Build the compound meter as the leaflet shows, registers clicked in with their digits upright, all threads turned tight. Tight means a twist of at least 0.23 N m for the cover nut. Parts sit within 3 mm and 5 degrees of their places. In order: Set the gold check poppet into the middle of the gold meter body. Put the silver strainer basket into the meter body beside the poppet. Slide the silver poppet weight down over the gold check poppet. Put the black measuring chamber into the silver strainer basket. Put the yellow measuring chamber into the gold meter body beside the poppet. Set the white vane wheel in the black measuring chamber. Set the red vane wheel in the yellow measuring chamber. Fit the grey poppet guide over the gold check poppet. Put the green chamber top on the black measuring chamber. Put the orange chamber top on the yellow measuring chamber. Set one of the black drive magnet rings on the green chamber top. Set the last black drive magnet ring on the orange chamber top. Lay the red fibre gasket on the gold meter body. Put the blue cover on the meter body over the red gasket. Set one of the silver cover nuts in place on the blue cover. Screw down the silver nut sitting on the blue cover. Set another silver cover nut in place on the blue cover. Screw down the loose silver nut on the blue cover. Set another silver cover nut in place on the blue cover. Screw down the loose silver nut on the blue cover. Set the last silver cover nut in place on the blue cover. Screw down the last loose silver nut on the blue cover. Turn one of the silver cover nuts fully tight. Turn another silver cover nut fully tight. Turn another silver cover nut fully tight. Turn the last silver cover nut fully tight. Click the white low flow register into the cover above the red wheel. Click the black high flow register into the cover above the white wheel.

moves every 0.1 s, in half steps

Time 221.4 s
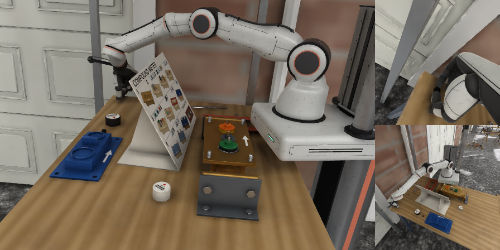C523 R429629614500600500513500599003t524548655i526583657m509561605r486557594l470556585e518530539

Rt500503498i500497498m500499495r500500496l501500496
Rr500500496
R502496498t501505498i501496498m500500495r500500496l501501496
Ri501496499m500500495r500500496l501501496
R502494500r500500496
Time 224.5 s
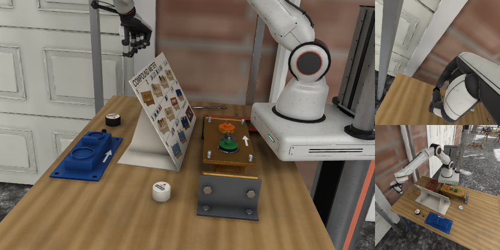C523 R445572589498600501528500596002t525550654i526582656m509564589r486560580l469560573e537485522

R557452415498512496500
R557460413498512498500
R559464411500512498500
R561468409498512496500
R561474409498514496500
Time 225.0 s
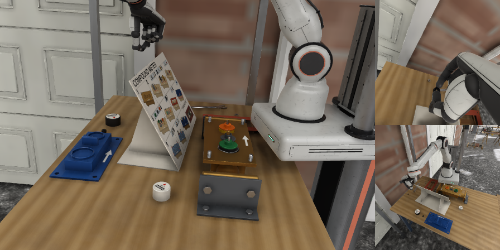C523 R460562565498600501539500592002t525550654i526582656m509564589r486560580l469560573e551472511

R561478409498514498500
R561480407498512498500
R561484407498512496500
R561488407498514496500
R561490407498514496500
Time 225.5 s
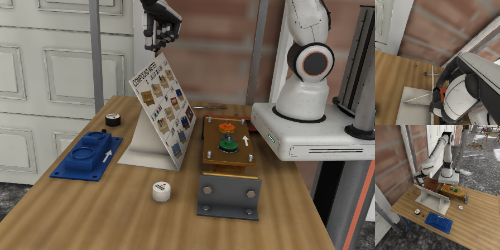C523 R476557540498600501550500587002t525550654i526582656m509564589r486560580l469560573e565465503

R561492407498514498500
R561494407496514498500
R563496407496512496500
R563498407498512496500
R561500407498512498500
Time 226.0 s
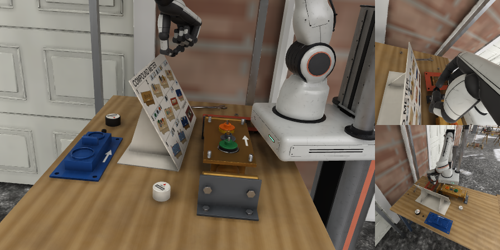C523 R492555515499600501560500580002t525550654i526582656m509564589r486560580l469560573e576462499

R561502407498512498500
R561504407498512498500
R561508407496512498500
R561512407496512498500
R559516409498512498500
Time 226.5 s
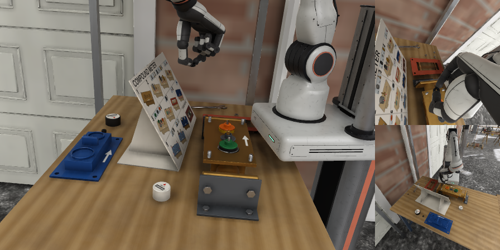C523 R509557489498600501568500573002t525550654i526582656m509564589r486560580l469560573e582461496

R559522411498512498500
R559530411496510498500
R557536413496510498500
R553548417496510498500
R549560425496508498500
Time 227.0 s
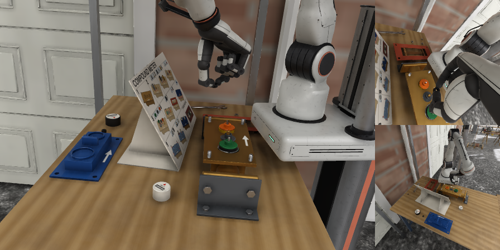C523 R524566465499600502575500566002t525550654i526582656m509564589r486560580l469560573e582461492

R543574435496508498500
R535582450496508498500
R524582466496506498500
R516576480496504498500
R508560492494504500500
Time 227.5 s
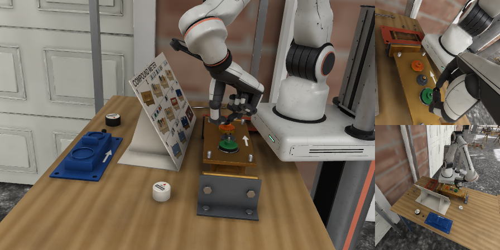C523 R532587452500600502579499561002t525550654i526582656m509564589r486560580l469560573e574465482

R502542498
R500520502
hold
hold
R502498502500500500500
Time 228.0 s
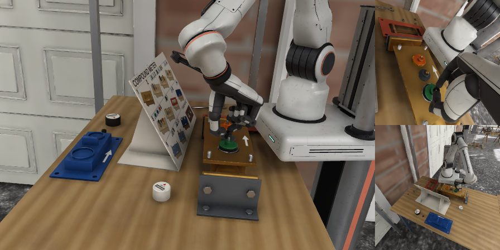C523 R532593452499600500580500561002t525550654i526582656m509564589r486560580l469560573e572466481

hold
R502498504498500498500
R506498506494500496500
R510498506490500496500
R510498506490500498500
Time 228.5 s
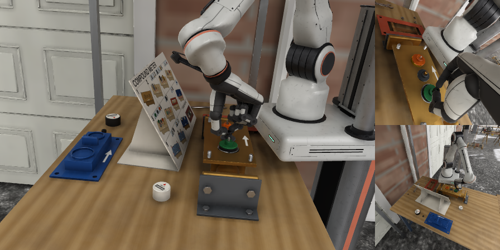C523 R533593452501600497580501561002t525550654i526582656m509564589r486560580l469560573e572465482

R506500504494500498500
R502504504
R500506502
R502508502
R502508502
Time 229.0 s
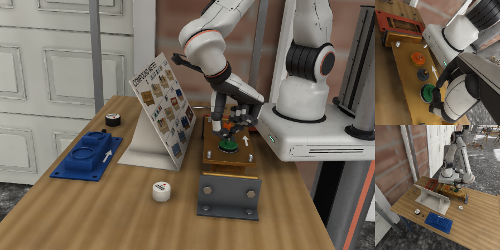C523 R534594452502600494580502561002t525550654i526582656m509564589r486560580l469560573e573465483

R500508502
R500506504
R500506504
R502508504
R502508504
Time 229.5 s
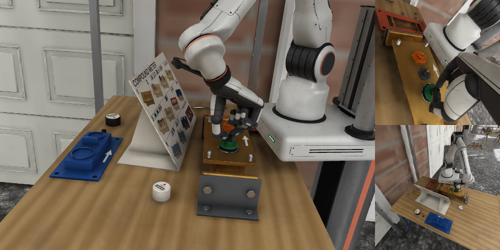C523 R534596452502600494580502561002t525550654i526582656m509564589r486560580l469560573e571465482

hold
hold
hold
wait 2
R500500506
hold
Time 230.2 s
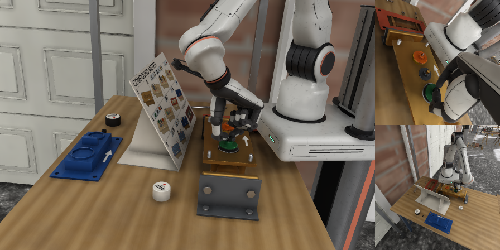C523 R534597453502600494580502560002t525550654i526582656m509564589r486560580l469560573e571465482

R500500504
hold
hold
Rt500502499i501498499
Rt501500500i500499500
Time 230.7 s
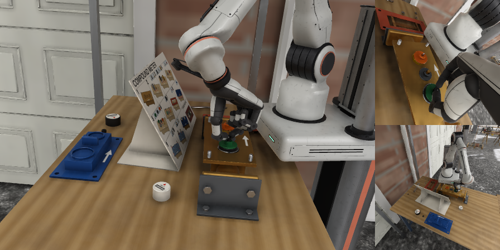C523 R534597453502600494580502561002t525550654i526582656m509564589r486560580l469560573e571465482

Rt500499500i500501500
Rt500498500i499502500
Rt500497500i500503500
Rt500496500i500503500
Rt500495500i499506500m500499506r500500504l501497503
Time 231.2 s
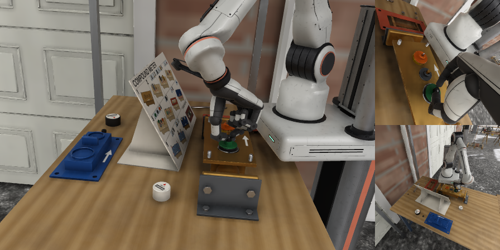C523 R534597453502600494580502561007t525547654i526585656m509564589r486560580l469560573e571465482

Rt500497500m500499508r500498505l500498504
Rm500500508r500496506l501497508
Rm500500508r500498508l500499505
R500486502m500499507
R500466502m500500503r500501505l501500502
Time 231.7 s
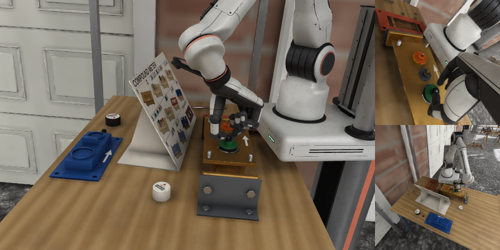C523 R534595453502600494580502561011t525543654i525590657m509562602r486557590l469556580e572465482

R502450500502500502500m500500503r500500503l501500502
R506444494506500502500m500500503r500500503l501500502
R512454488508500502500m500500503l500500503
R516474482508500504500
R514490484508500504500m499500501l500499502
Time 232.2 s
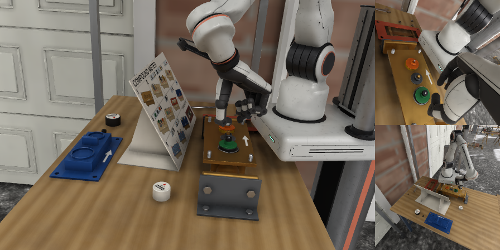C523 R536585451500600498579501561011t525543654i525590657m509562605r486557594l469556584e577463485

R508496492l501499501
hold
R500500502
hold
hold
R500472504t500499500
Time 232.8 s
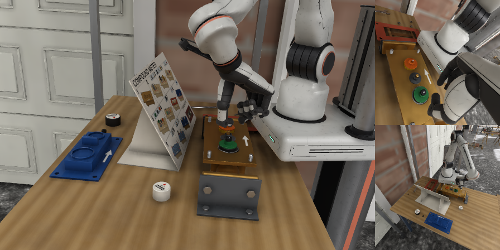C523 R537584449500600501580500561011t525543654i525590657m509562606r486557594l470555585e577463484

R496444504
R490418508
R482406516
R466404524
R452412533
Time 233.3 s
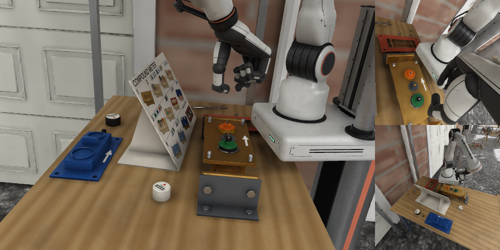C523 R531561453499600499579501561012t525543654i525590657m509562606r486557594l470555585e583461491

R439426541502498498500
R429438549
R419456555
R413470559
R411484561504498502500
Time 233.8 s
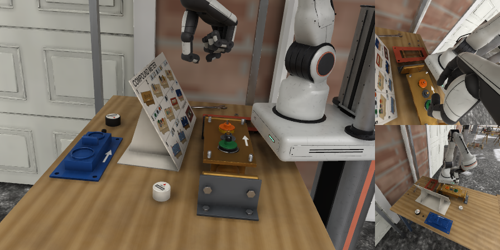C523 R510547467501600499579500562012t525543654i525590657m509562606r486557594l470555585e577462491

R411492561
R411498561502498502500
R411502563
R411508563502498502500
R411512563
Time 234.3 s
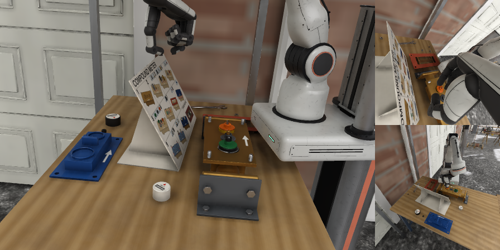C523 R486548483501600499578499563012t525543654i525590657m509562606r486557594l470555585e561467490

R411518561502496504500
R411524561
R415530559
R415536559
R419544557500498502500
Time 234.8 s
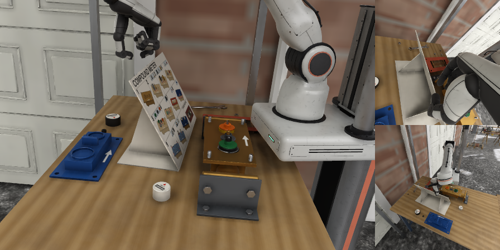C523 R462556499501600500577499564012t525543654i525590657m509562606r486557594l470555585e542478491

R423552555500496504500
R427560551
R431566547
R439576543502498502500
R445582539500496502500
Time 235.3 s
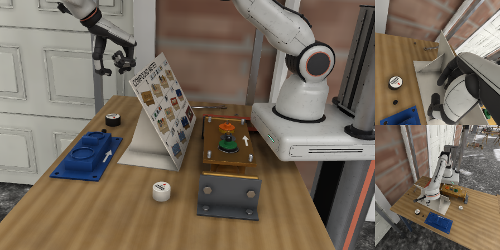C523 R443575511502600500576499565012t525543654i525590657m509562606r486557594l470555585e524496495

R450590533
R458596529500498504500
R466600524
R472602518500498504500
R480602514
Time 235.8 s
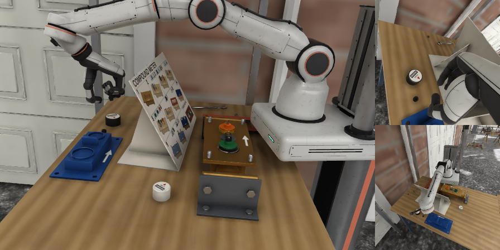C523 R433602518501600500575499566012t525543654i525590657m509562606r486557594l470555585e514516497

R484602512
R490592508500498504500
R494580504
R498558502500498502500
R500542502
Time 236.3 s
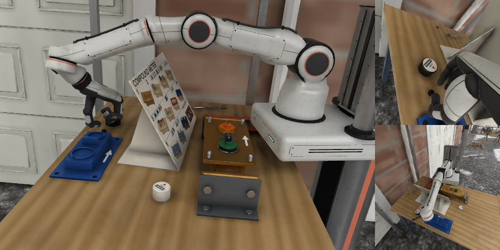C523 R431623519500600500574499567012t525543654i525590657m509562606r486557594l470555585e509530497

R500520502
R502506500
hold
hold
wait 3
R504498500
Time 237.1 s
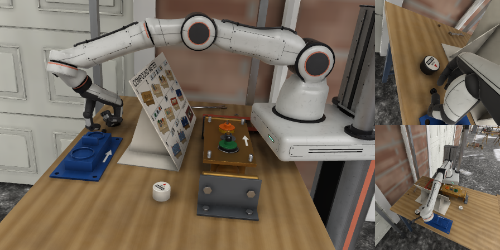C523 R431625519500600500574500567012t525543654i525590657m509562606r486557594l470555585e509531497

hold
hold
hold
R500502502
R498506502
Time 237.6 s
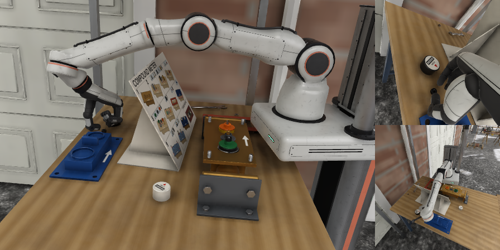C523 R431625519500600500574500567012t525543654i525590657m509562606r486557594l470555585e509531497

R500508502
R502510500
R502510500
R502510500
R502508500
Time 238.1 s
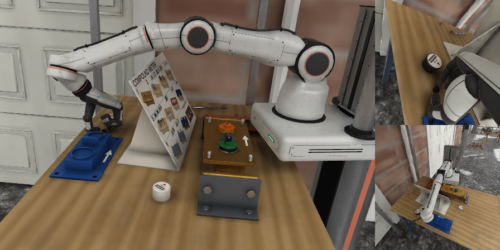C523 R431629519500600500574500567012t525543654i525590657m509562606r486557594l470555585e509534497

R502510500
R502510500
R502498500i500501501
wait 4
Ri499501501
Rt500502500i500498500
Rt500505500i500495500
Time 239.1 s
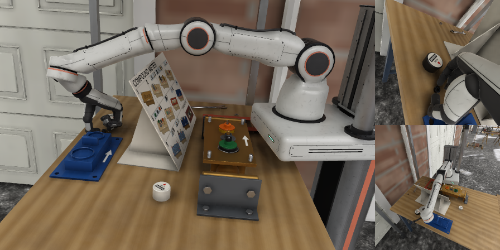C523 R430629519500600500574500567012t525543654i525590656m508562606r486557594l470555585e509535497

hold
Rt500504500i501495500
Ri501495500
Rt500502500
Rt500502500i500499500
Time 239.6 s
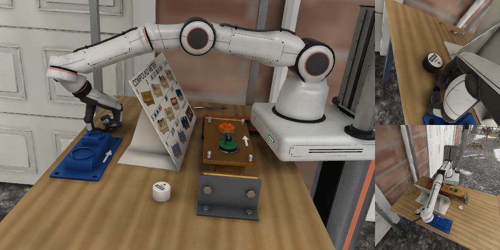C523 R431629519500600500574500567004t525548655i526584656m508562606r486557594l470555585e509535497

Rt500500499i500499499m500500499r500500499l500500499
Rt500502498i500497498m500500496r500500496l500501497
Rm501499495l501500496
Rt500504499i500496499m500500495r500500496l501501496
R502496502m500500495r500500496l501501496
Rm500500495r500500496
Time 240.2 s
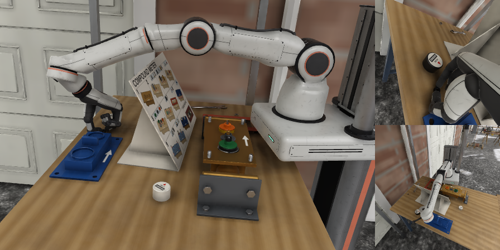C523 R430629519500600500574500567002t525549654i526583656m509562598r486557588l470557579e509535497

R502496502i501496499m500500496r500501496l500501497
R504496500m500500496r500501496l500501497
R504494500t501504499m500500496r499501496l500501497
hold
R502496500i500496499m500501497r499501498l500501498
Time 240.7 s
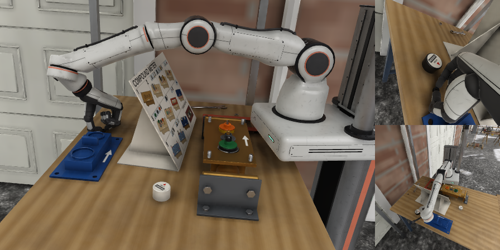C523 R431628519500600500574500567001t525549654i526582656m509562592r486558583l469558575e509534497

Rt500504498m500502498r500502498l500501498
R502494500
R502494502t500505498m500501498r500502498
R502490502
R502488500
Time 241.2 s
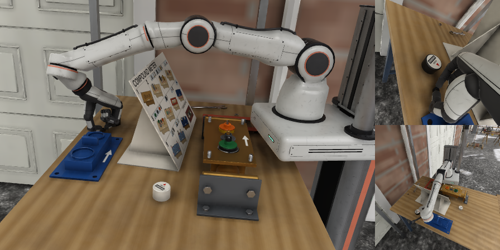C523 R430627519500600500574500567002t524549654i526581657m509564589r486560580l469559573e509533497

hold
hold
hold
R504472502
R504442502
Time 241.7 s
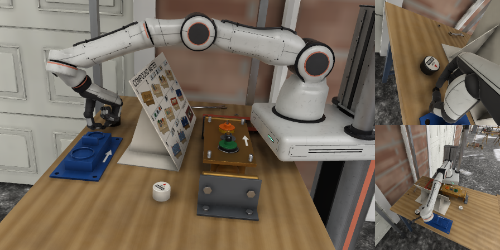C523 R430623519500600500574500567002t524550654i526582657m509564589r486560580l469559573e509532497

R504414502
R508402502
R512394502
R518394502
R524394504
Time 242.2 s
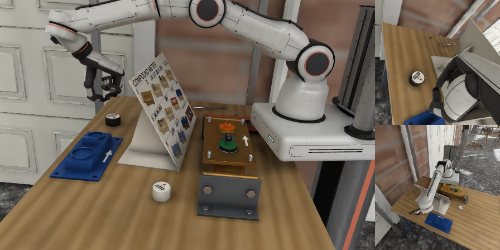C523 R433595520499600500574501567002t524550654i526582657m509564589r486560580l469559573e514515498

R528394506
R536396508
R544400509
R554404511i501495497r500501499l500500499
R562410511
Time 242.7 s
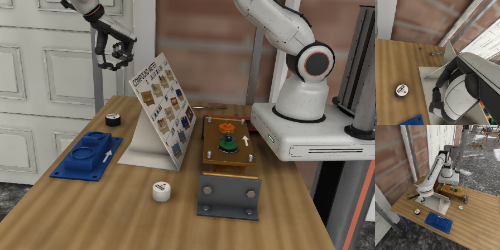C523 R444568522499600500574501567002t524549654i526581657m509564589r486561580l469559573e525495499

R574420513
R582430515
R590442517
R594456519
R598468519
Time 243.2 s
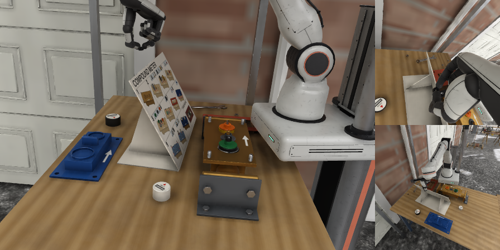C523 R467552526498600500574502568002t524549655i526581656m509564589r486561580l469559572e547474501

R600478519
R602490521
R602500521
R600516519
R596536519
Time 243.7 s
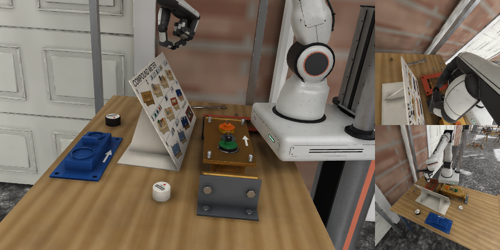C523 R493553531498600500574502568002t524549655i526581656m509564589r486561580l469559572e571463502

R586560517
R568576513
R550590509
R534594506
R522588504
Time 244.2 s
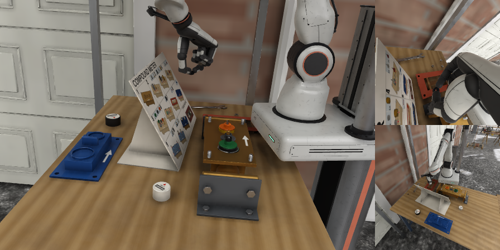C523 R508576534500600500574500567002t524549655i526581656m509564589r486561580l469559572e578461503

R512574502
R506558502
R502538500
R504520500
R502504500
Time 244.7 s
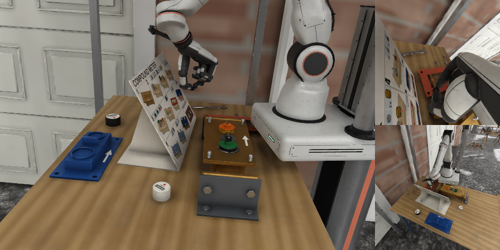C523 R509588534500600500574500567002t524549655i526581656m509564589r486561580l469559572e571463503

hold
hold
hold
B499507500
B496518500
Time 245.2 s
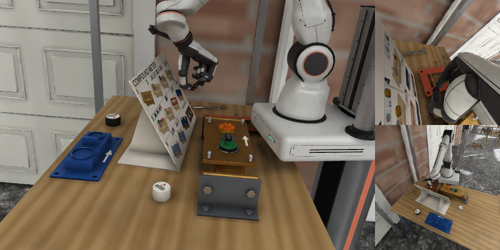C523 R509588533500600500574500567002t524549655i526581656m509564589r486561580l469559572e572463502

B493530500
B491541500
B489551500
B488557500
B487560500
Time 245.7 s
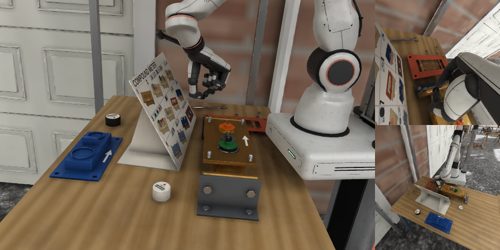C523 R519588508500600500574500567002t524549655i526581656m509564589r486561580l469559572e580463480

B487561500
B487560500
B488554500
B490547499
B492539500
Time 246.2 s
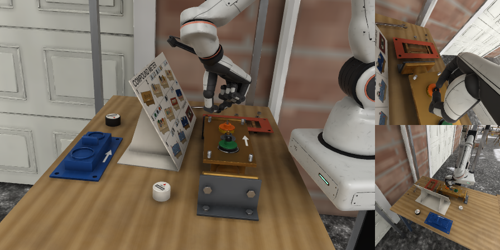C523 R529588479500600501574500567002t524549655i526581656m509564589r486561580l469559572e591463450

B494528500
B496515500
hold
hold
hold
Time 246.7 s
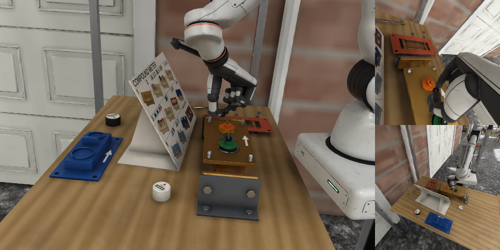C523 R531588474500600500574500567002t524549655i526581656m509564589r486561580l469559572e594463443

hold
hold
hold
hold
R510488514
R520480526
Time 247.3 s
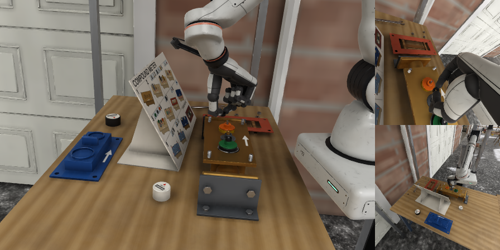C523 R531587474500600500574500567002t524549655i526581656m509564589r486561580l469559572e595463443

R526498534
R527524536
R516536524
R508532510
R502516502
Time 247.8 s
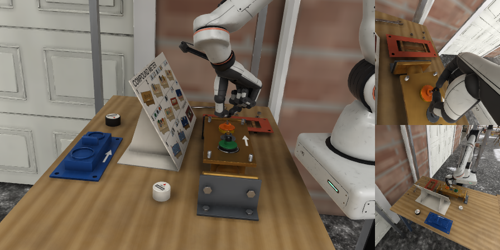C523 R537591481500600500574501567002t524549655i526581656m509564589r486561580l469559572e595462444

R502504500500498500500
hold
R500498500500500500500
R500498500
hold
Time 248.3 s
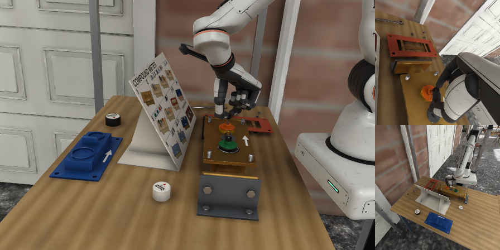C523 R537592481500600500574500567002t524549655i526581656m509564589r486561580l469559572e595463444

R500500504502500504500
R498498508502500508500
R500500506502500508500
R502502504
R502506502
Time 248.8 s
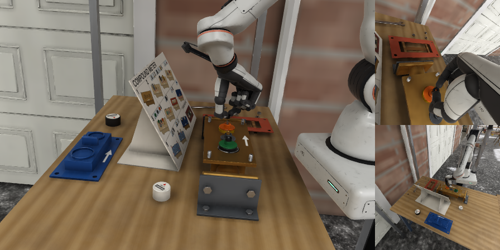C523 R536593483495600501574503567002t524549655i526581656m509564589r486561580l469559572e597462444

R500508500
R500508500
R500508500
R502508500
R502508500
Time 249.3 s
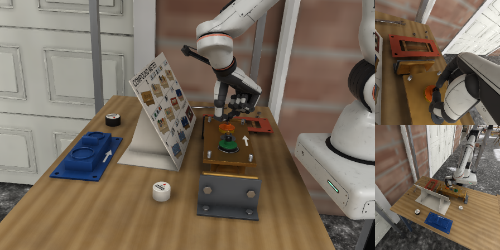C523 R536595483495600501574502567002t524549655i526581656m509564589r486561580l469559572e595462445

R502510500
R500510502
hold
hold
Rt501504498i501496498
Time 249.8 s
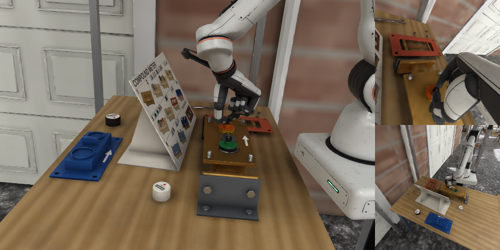C523 R536597483495600501574503568002t524549655i526581656m509564589r486561580l469559572e594463445

R502500500t500502499i500498499
Rt500499500i500501500
hold
Rt500498500i500502500
Rt500497500i500503500
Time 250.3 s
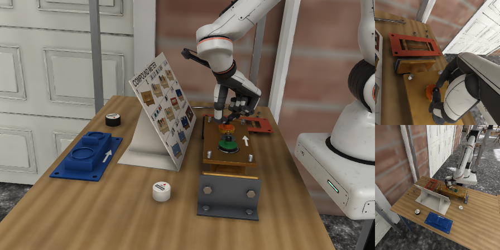C523 R536597483495600501574503568004t524548655i526582656m509564589r486561580l469559572e594463445

Rt500495500i499506500m500499504r500499502l500499502
Ri499506500m500498509r500500505l502496504
Rm500497511r500496507l501497507
Rm500499510r500497509l501499505
Rm500501507r500498507l500500503
